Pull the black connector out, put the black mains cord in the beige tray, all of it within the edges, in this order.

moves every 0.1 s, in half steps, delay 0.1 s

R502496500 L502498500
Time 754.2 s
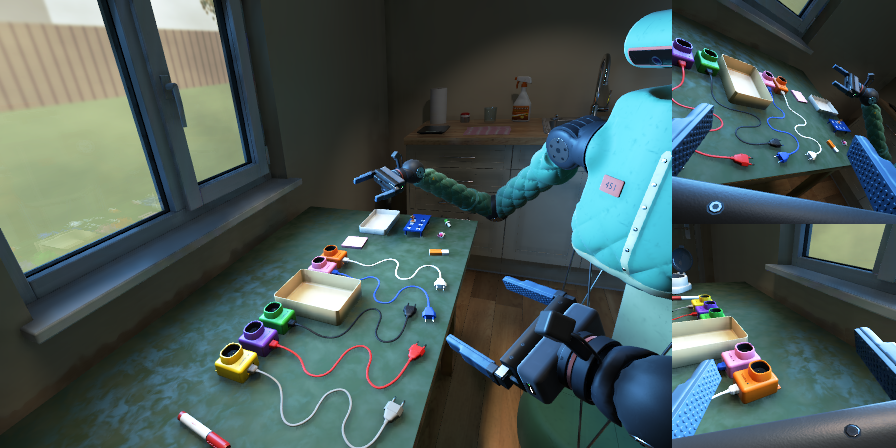C523 R515592545415507447448469579110e661650618 L541575355456515588579460546110e666641295

L498498504498500500500
L492500510496498498493
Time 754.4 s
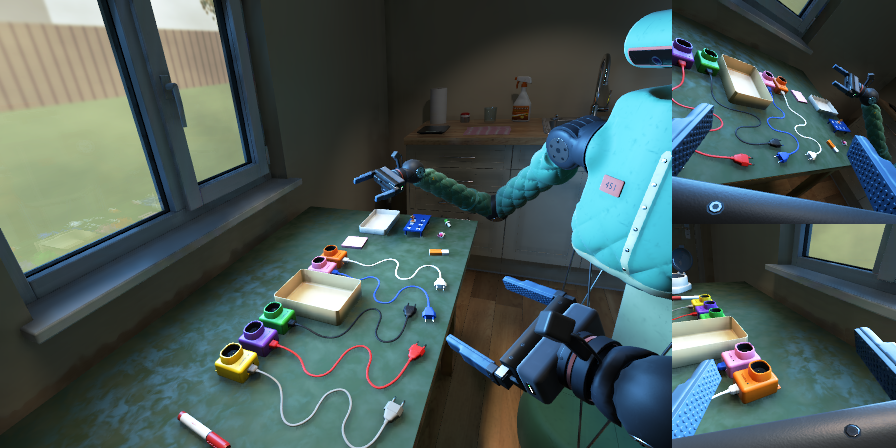C523 R515592545415507447448469579110e661650618 L541575355456515588579460547110e666642295

R502498500 L481504523494498496500
L467510537490496494492
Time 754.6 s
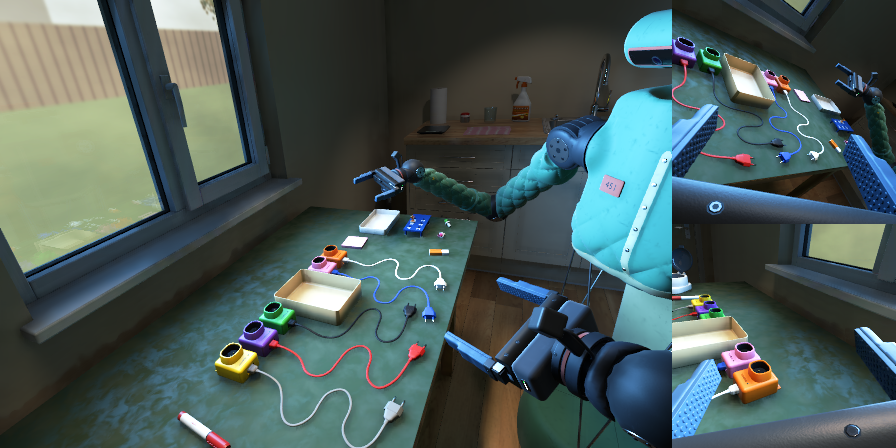C523 R515592545415507447448469579110e661650618 L540575356455517588579460547103e665641295

L452516554484494493500
L438520566478492491491
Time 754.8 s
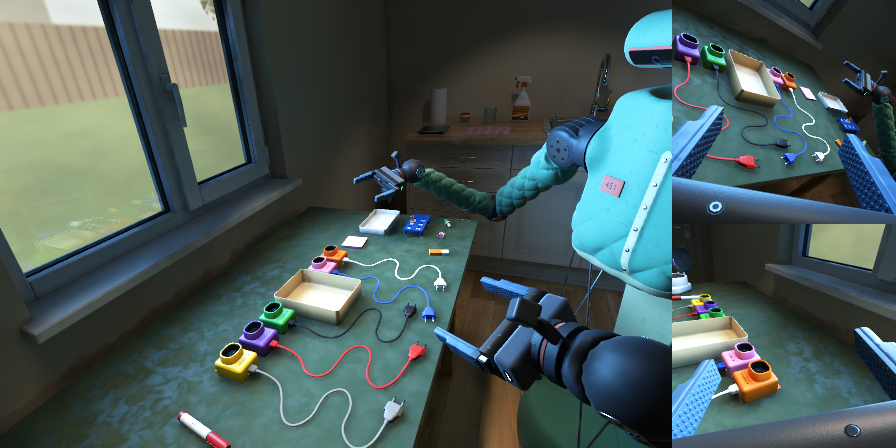C523 R515592545415507447448469579110e661650618 L535577361455522586577460551095e662639295

L427524579474492487500e410464513
L423528583474490487490e401466523
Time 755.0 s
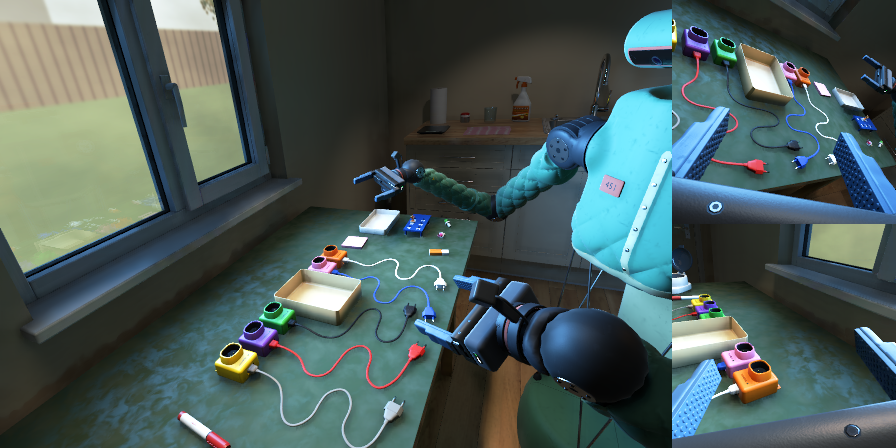C523 R515592545415507447448469580110e661650618 L528580368453531583574462556086e655636294

L419528585472490487500e395466532
L419530583472490487491e393464540
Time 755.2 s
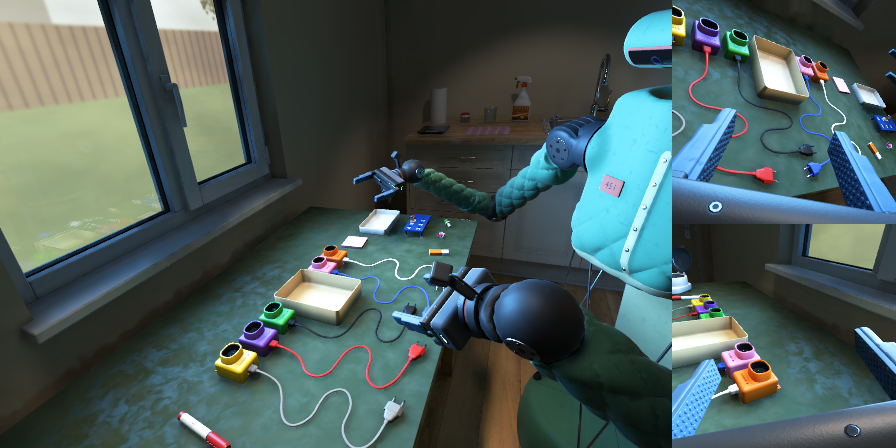C523 R514592545415507447448469580110e661650618 L519583377453541578570464562076e645632296

L419530585472490487500e392462548
L421534583472488487491e394464554
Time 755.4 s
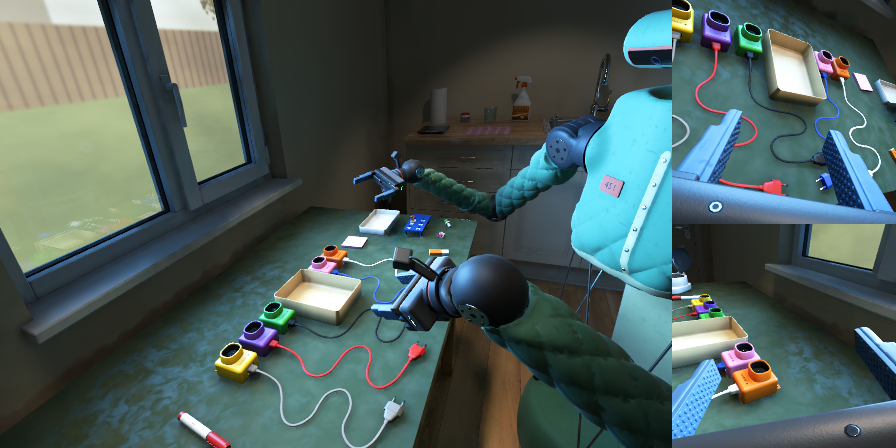C523 R514592545415507447448469580110e661650618 L510587386453551572566467567067e634628300

L423534583472488487500e394464562
L423536581472490487492e396462570
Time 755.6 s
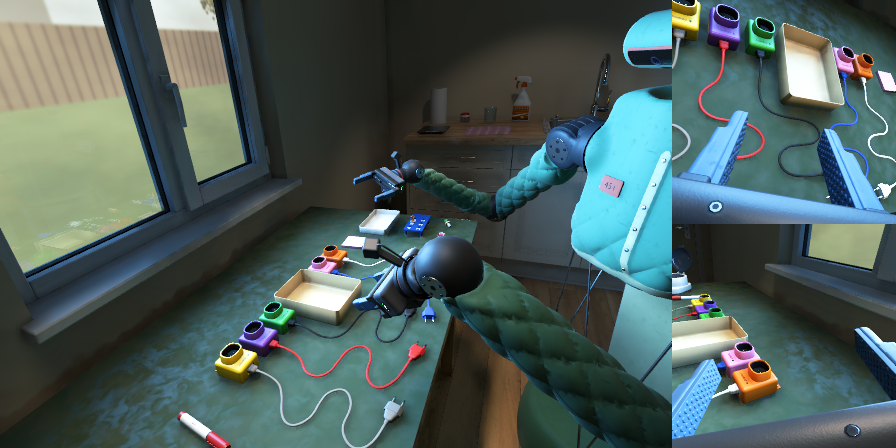C523 R515592545415507447448469580110e661650618 L502591395453561564562471573058e624624305

L423536579472490487500e400460573
L425540579472488487495e403462581
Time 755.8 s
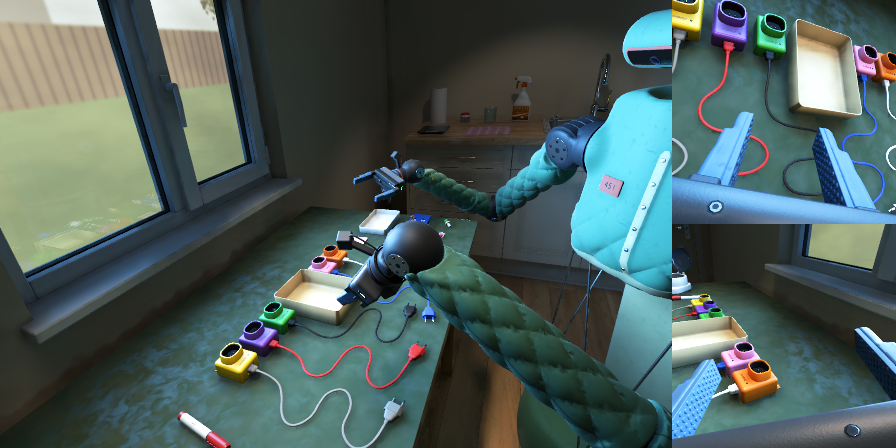C523 R514592545415507447448469580110e662650618 L495594401454567558559475577050e613620312

L425546577472488487500
L426550573472490487500
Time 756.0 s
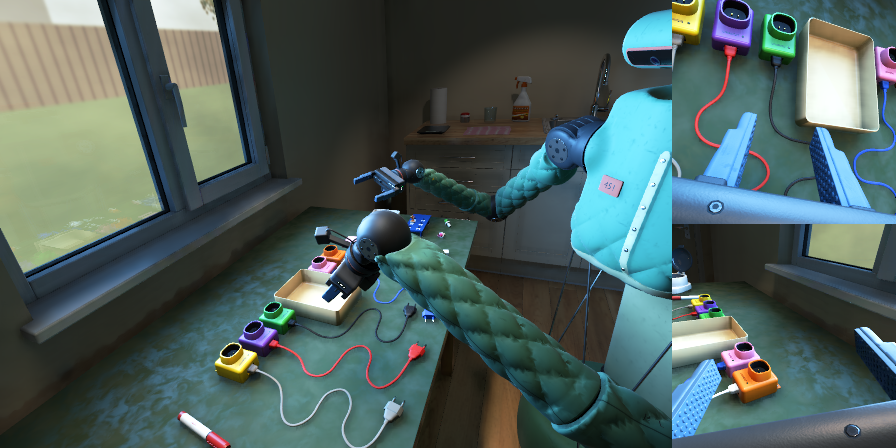C523 R514592545415507447448469580110e662650617 L485599412456577547554481582045e603616320

L432556568472490487500
L440560560474490489500
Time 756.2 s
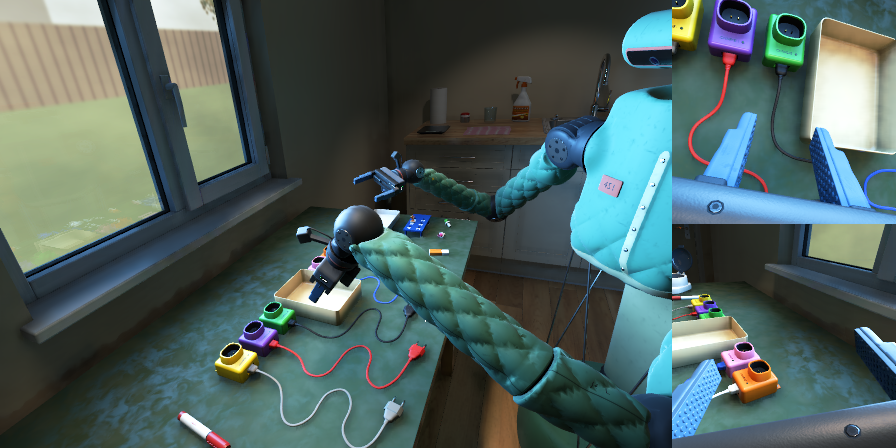C523 R514592545415507447448469580110e661650618 L477605419458583537551487585045e595612328

L450560550476490491500
L461552535480492493500
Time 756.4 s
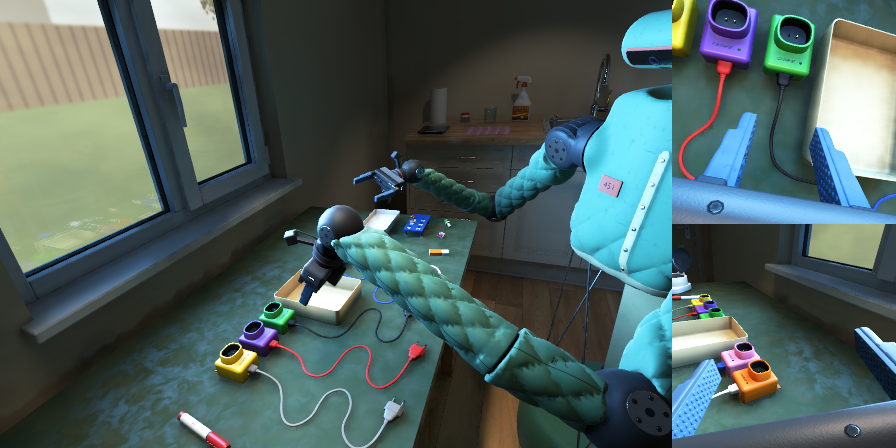C523 R515592545415507447448469580110e661650617 L471612426461588528547493588045e588609337

L475538521486494494500
L486526512492496496500
